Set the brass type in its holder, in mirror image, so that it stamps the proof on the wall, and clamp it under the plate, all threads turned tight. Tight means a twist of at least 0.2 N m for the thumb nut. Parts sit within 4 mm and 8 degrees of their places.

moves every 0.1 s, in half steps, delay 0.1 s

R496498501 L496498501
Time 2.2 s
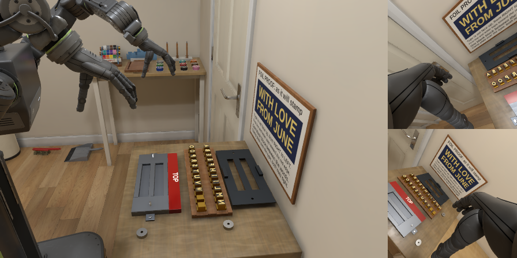C528 R459555379500600500595500532081t513490603i518589604m503590605r489590602l476588586e375538340 L473567473500600500405500468080t513510603i518411604m503410605r489410602l476412586e398516521

R496494501 L496494501
R496482501e502486499 L496482501e501486497
R496466501e502468499 L497466503e501468497
R497448503e502452499 L497448503e501454497
R497434503e504444501 L497434503e501446497
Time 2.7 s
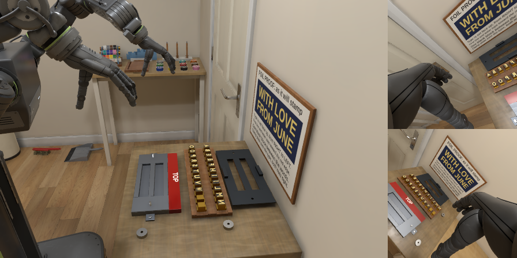C528 R459553379500600500595500532081t513490603i518589604m503590605r489590602l476588586e375536340 L473565473500600500405500468080t513510603i518411604m503410605r489410602l476412586e398514521

R497432503e504442501 L496432501e501444497
R496436501e504442501 L496436501e501444497
R498440501e502444499 L496442501e501446497
R498444501e502446499 L498446501e501446497
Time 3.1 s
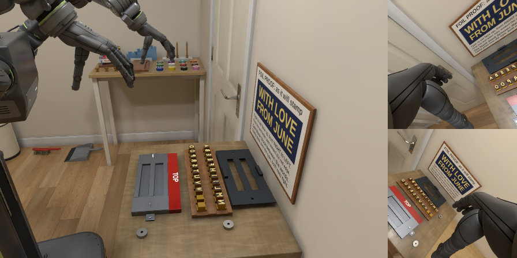C528 R459543379500600500595500532081t513490603i518589604m503590605r489590602l476588586e375527340 L473555473500600500405500468080t513510603i518411604m503410605r489410602l476412586e398505521

R496442501e502444499 L496442501e501446497
R496442501e502446499 L496444501e501446497
R496444501e502446499 L496444501e501446497
R497448503e500446500 L497448503e503448497
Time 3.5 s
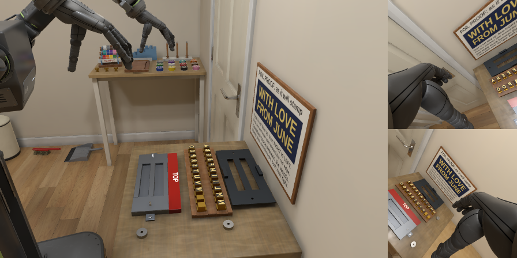C528 R459535379500600500595500532081t513490603i518589604m503590605r489590602l476588586e375518340 L473547473500600500405500468080t513510603i518411604m503410605r489410602l476412586e398496521

R497456503e497448499 L497456503e504450499
Re497464499 Le504464499
L496486501
R496494501
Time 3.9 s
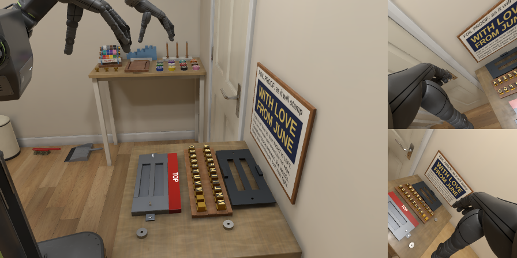C528 R459527379500600500595500532081t513490603i518589604m503590605r489590602l476588586e375510340 L473539473500600500405500468080t513510603i518411604m503410605r489410602l476412586e398488521

hold
hold
hold
B501498498
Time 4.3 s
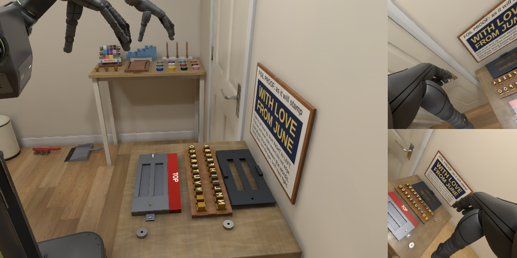C528 R459526379500600500595500532081t513490603i518589604m503590605r489590602l476588586e375509340 L473538473500600500405500468080t513510603i518411604m503410605r489410602l476412586e398487521

B507490491
B515478479
B522466468
B527457461
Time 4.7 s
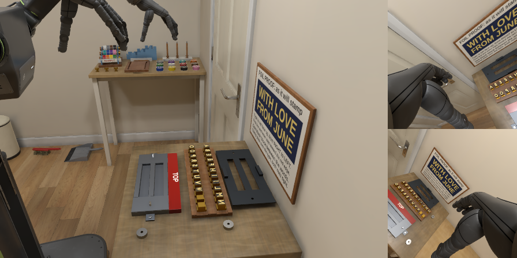C528 R460525372500600499596500527081t513490603i518589604m503590605r489590602l476588586e376509336 L478537465500600499404500472080t513510603i518411604m503410605r489410602l476412586e404487516

B530453458
B529454458
B525459462
B520469471
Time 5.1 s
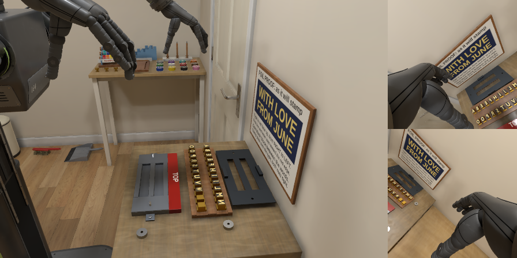C528 R469527342499600501599501517081t513490603i518589604m503590605r489590602l476588586e378509317 L497539432499600500401499483080t513510603i518411604m503410605r489410602l476412586e428487492

B512481482
hold
hold
hold
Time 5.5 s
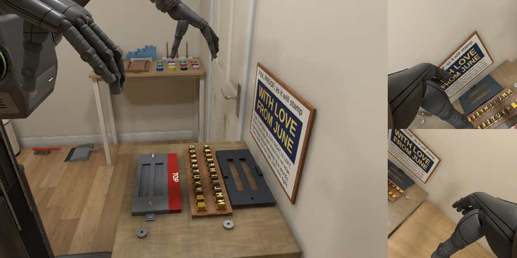C528 R468526328500600500599500511081t513490603i518589604m503590605r489590602l476588586e377508308 L502538417500600500401500489080t513510603i518411604m503410605r489410602l476412586e438486481

hold
hold
hold
hold
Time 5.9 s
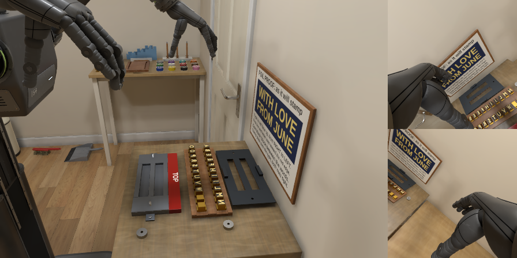C528 R468526329500600500599500511081t513490603i518589604m503590605r489590602l476588586e378509309 L502538418500600500401500489080t513510603i518411604m503410605r489410602l476412586e439487480

hold
hold
hold
hold
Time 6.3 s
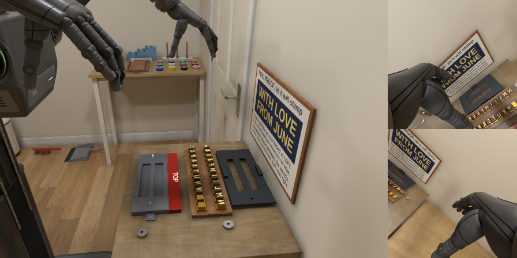C528 R468526329500600500599500511081t513490603i518589604m503590605r489590602l476588586e377509309 L502538418500600500401500489080t513510603i518411604m503410605r489410602l476412586e438486480

hold
hold
hold
E512503
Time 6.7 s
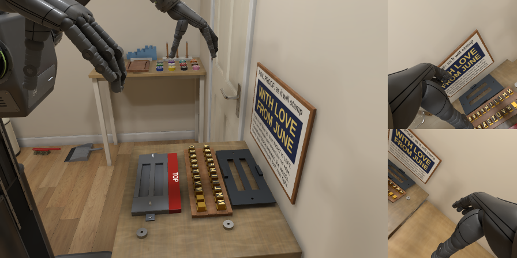C528 R468526328500600500599500511081t513490603i518589604m503590605r489590602l476588586e378509308 L502538417500600500401500489080t513510603i518411604m503410605r489410602l476412586e439487480

E539511
E571520
E594526
E598527
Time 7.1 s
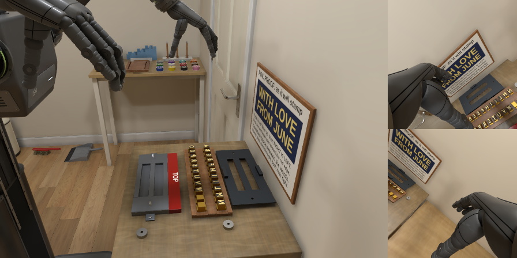C528 R468526329500600500599500511081t513490603i518589604m503590605r489590602l476588586e378509309 L502538418500600500401500489080t513510603i518411604m503410605r489410602l476412586e439487480

E580522
E549513
hold
hold
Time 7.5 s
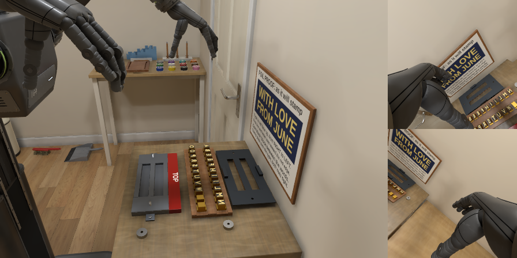C528 R468526329500600500599500511081t513490603i518589604m503590605r489590602l476588586e378509308 L502538417500600500401500489080t513510603i518411604m503410605r489410602l476412586e439487480

hold
hold
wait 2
L494510524500502500500
L492522548500504500500
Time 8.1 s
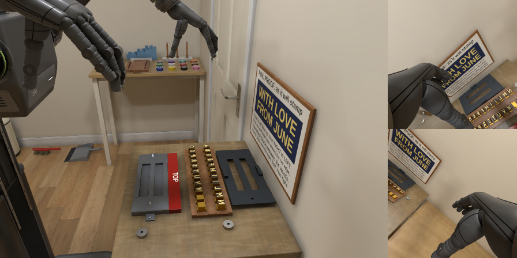C528 R468526329500600500599500511081t513490603i518589604m503590605r489590602l476588586e378509308 L502538417500600500401500489080t513510603i518411604m503410605r489410602l476412586e439487480

L490540580500506500500
L486552606500508500500e494502596
L484562622500510500500e488506606
L482564626500510500500e484510610
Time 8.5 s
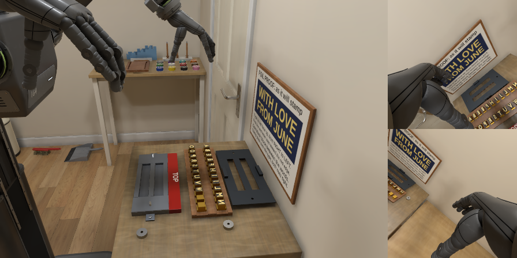C528 R468526329500600500599500511081t513490603i518589604m503590605r489590602l476588586e378509308 L501543427500600500400500492080t513510603i518411604m503410605r489410602l476412586e438487490

L482566626500510500500e482518610
L482566624500510500500e478524608
L482566626500510502500e474532606
L484566626500510502500
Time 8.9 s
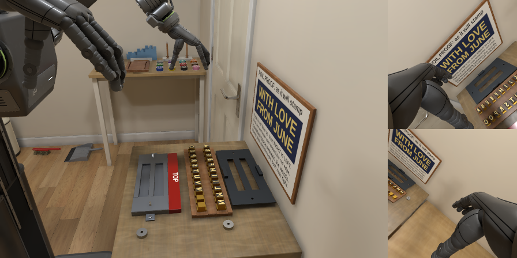C528 R468526329500600500599500511081t513490603i518589604m503590605r489590602l476588586e377509308 L499555450501600500400501498080t513510603i518411604m503410605r489410602l476412586e435489508

L484566628500510502500e470560614
L484566628500512500500e468580618
L482566628500510500500e460590618
L482568628500510500500e450596612
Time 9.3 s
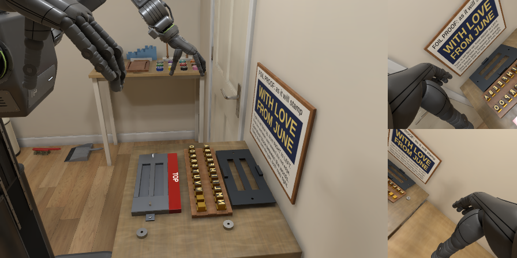C528 R468526329500600500599500511081t513490603i518589604m503590605r489590602l476588586e378509308 L497566470500600500400500505080t513510603i518411604m503410605r489410602l476412586e430497527

L482568626500510500500e442594600
L484566626500510500500e436592588
L484566626502510500500e430588578
L484564626502510500500e428572564
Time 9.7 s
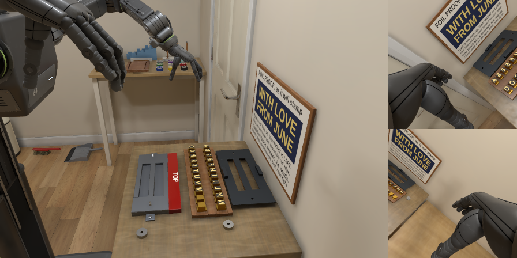C528 R468526329500600500599500511081t513490603i518589604m503590605r489590602l476588586e378509308 L495577490500600499401500510080t513510603i518411604m503410605r489410602l476412586e421512544

L486558610502508500500e438558548
L488546590500506500500e448552536
L492530558500504500500e468540522
Le482522512
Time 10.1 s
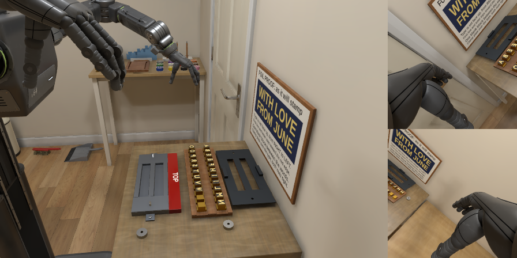C528 R468526329500600500599500511081t513490603i518589604m503590605r489590602l476588586e378509308 L493585505500600500401500515080t513510603i518411604m503410605r489410602l476412586e411523553

hold
hold
hold
hold
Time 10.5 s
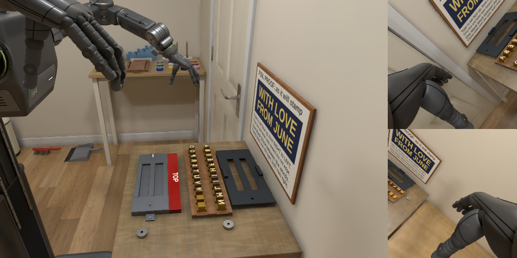C528 R468526329500600500599500511081t513490603i518589604m503590605r489590602l476588586e378509308 L493587509500600500401500516080t513510603i518411604m503410605r489410602l476412586e409526554

hold
hold
L496498500
hold
hold
L496498502
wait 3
L498498500
Rr500499500
Ri501500500m501500500r500483501l501493503
Ri502500500r501456489l503469505
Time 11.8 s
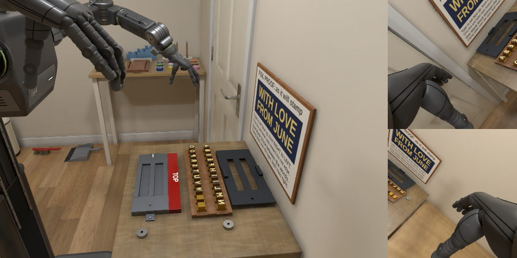C528 R468526329500600500599500511081t513490603i518589604m503590605r489590602l476588586e378509308 L492587509500600500401500516080t513510603i518411604m503410605r489410602l476412586e408526555

Rm502500500r502447464l506449489
Rr502463455l505454465
Rr501486465l504476460
Rl501496474
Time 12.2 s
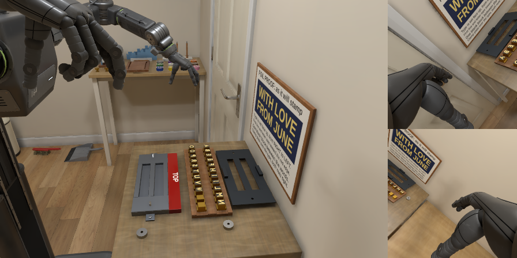C528 R468526329500600500599500511081t513490603i520589604m505590605r491539581l479545585e378509308 L492587509500600500401500516080t513510603i518411604m503410605r489410602l476412586e408526555

Rr500500496
Rr500500498
R500508498500502502500l500500499
R506530496502506504500e512516492
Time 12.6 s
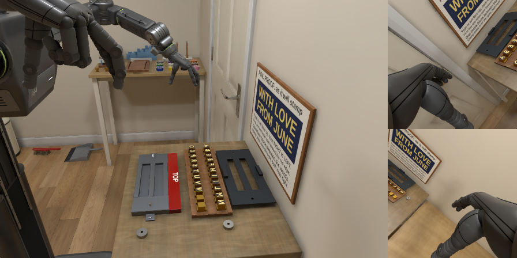C528 R468526329500600500599500511081t513489603i520589604m505590605r491533556l482533551e378509308 L492587509500600500401500516080t513510603i518411604m503410605r489410602l476412586e408526555

R516564492504512508500e522530486
R526604494506518514500e538550478
R538642502506524518500e554562476
R544674520504526522500e570580474
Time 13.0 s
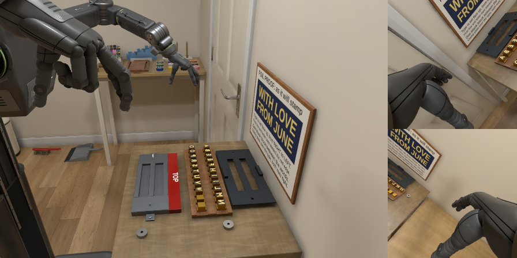C528 R470534328496600502600504505081t513489603i520589604m505590605r491533555l482533550e380513307 L492587509500600500401500516080t513510603i518411604m503410605r489410602l476412586e408526555

R548696546502524522500e588592478
R548708578498520520500e604598484
R544708612492512514500e618596498
R534698644490504506500e628594510
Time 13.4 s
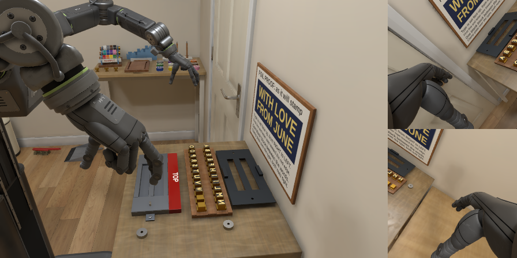C528 R478564333484598506598517492081t513489603i520589604m505590605r491533555l482533550e393526303 L492587509500600500401500516080t513510603i518411604m503410605r489410602l476412586e408526554

R520678668488496496500e632588524
R506654682490488488500e634574538
R490624684494482482500e628556548
R478598674498478478500e620536554
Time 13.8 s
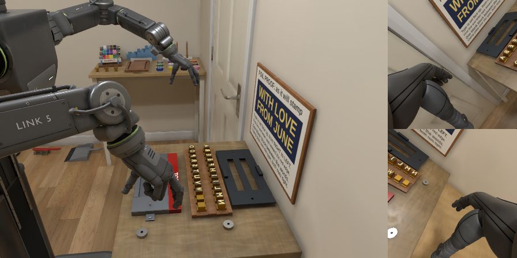C528 R482591353481598501598519490081t513489603i520589604m505590605r491533555l482533550e413540306 L492587509500600500401500516080t513510603i518411604m503410605r489410602l476412586e408525555

R468574656502476476500e606524556
R462556632504476478500e590514552
R462538604506478482500e570508546
R466526574506482488500e550504536
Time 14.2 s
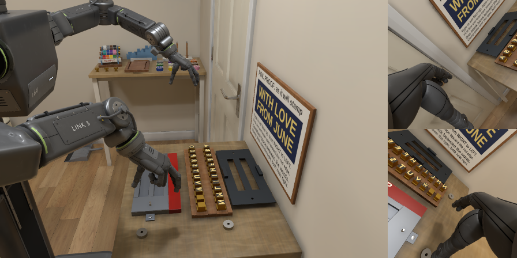C528 R480608380492600498600508501081t513489603i520589604m505590605r491533555l482533550e431546314 L492587509500600500401500516080t513510603i518411604m503410605r489410602l476412586e408526555

R476514546504488492500e532502524
hold
hold
R496500502
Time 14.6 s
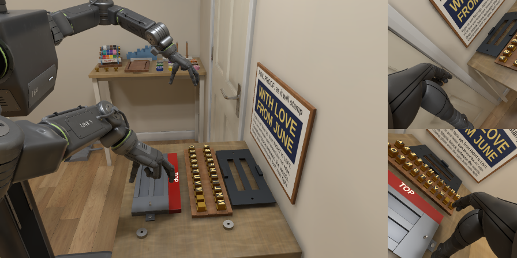C528 R476612392500600499599500510081t513489603i520589604m505590605r491533555l482533550e437546318 L492587509500600500401500516080t513510603i518411604m503410605r489410602l476412586e408526555

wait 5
R496498498
hold
hold
hold
R512504520t500501500i500497501m500499500
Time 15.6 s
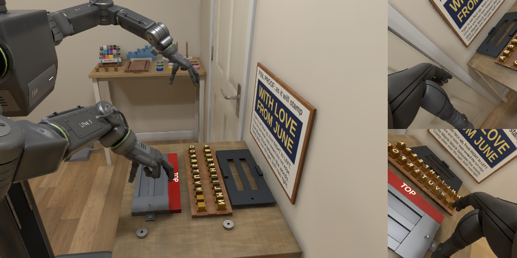C528 R475612393500600500599500511081t513489603i520589604m505590605r491533555l482533550e437546318 L492587509500600500401500516080t513510603i518411604m503410605r489410602l476412586e408526555

R528510542t500506501i500491501m500493500
R550516572t500511501i500486501m500488500
R566522592t500515501i500488500m500488500
R578524608t500513500i500489500m500488500e588522608
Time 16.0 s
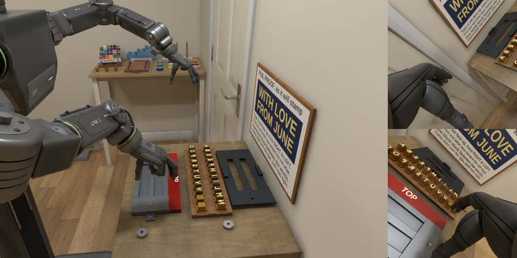C528 R479613398500600500599500511074t513495604i520580606m505583605r491533555l482533550e443548323 L492587509500600500401500516080t513510603i518411604m503410605r489410602l476412586e408526555

R580526614502502500500t500512500i500489500m500488500e582522618
R582526616t500513500i500489500m500488500e572522620
R580526616502502498500t500506500i500496500m500490500e560524622
R580526614t500504500i500496500m500495500e550524624
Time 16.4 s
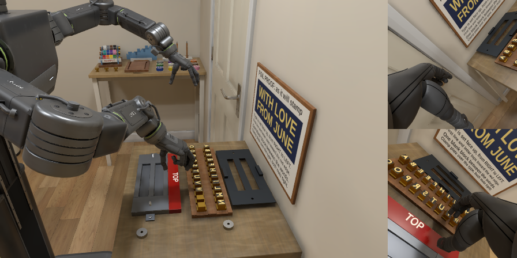C528 R492618415499600500599501510044t513511605i520566606m505568605r491533555l482533550e456551341 L492587509500600500401500516080t513510603i518411604m503410605r489410602l476412586e408526555

R582526614t500499500i500499500m500499500e542524630
R582526614t500510499i500493499m500496499r500501499l501500499
R580526612500502498500t500501500i500498500m500498500r500501500
R570522598t500507499i500496499m500496499
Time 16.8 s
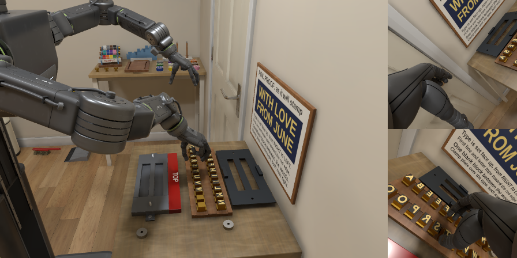C528 R505622434499600500600501509035t513515605i520562605m505563605r491533555l482533550e463555361 L492587509500600500401500516080t513510603i518411604m503410605r489410602l476412586e408526555

R556518580t500498500i500502500m500501500
R536510550
R518504524l500500501
R506500506502500498500
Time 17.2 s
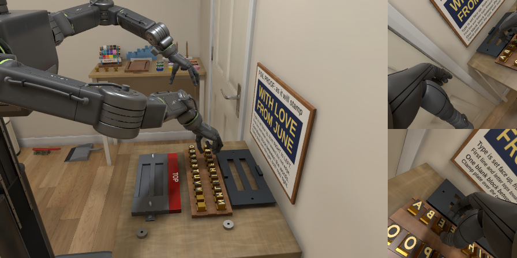C528 R515626448499600499600501509030t513518604i520561605m505561605r492534555l482533550e465558378 L492587510500600500401500516080t513510603i518411604m503410605r489410602l476412586e408526555

hold
hold
hold
R496516500t500503500i500498500m500498500
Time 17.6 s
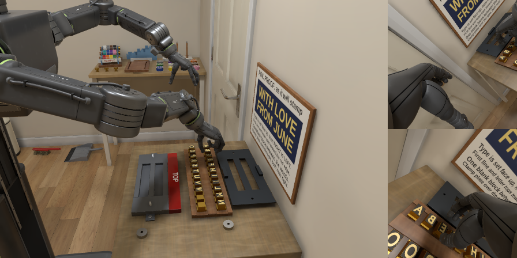C528 R516626449500600500600500509032t513517604i520562605m505562605r491534555l482533550e465559380 L492587509500600500401500516080t513510603i518411604m503410605r489410602l476412586e408526555

R496532500t500505500i500496500m500496500
R494534500
R496524498t500504500i500496500m500496500
R496514498t500503500i500496500m500496500
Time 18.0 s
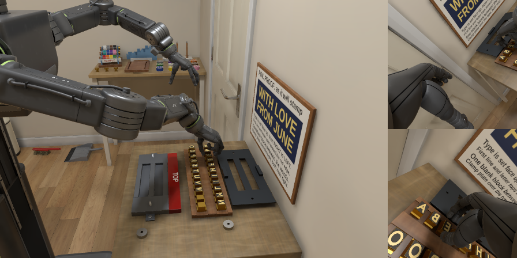C528 R516630449500600500600500509025t513521604i520558605m505559605r491534556l482533550e464561381 L492587510500600500401500516080t513510603i518411604m503410605r489410602l476412586e408526555

Rt500503500i500496500m500496500
Rt500503500i500496500m500496500
Rt500503500i500496500m500496500
Rt500501500i501500500m500501500
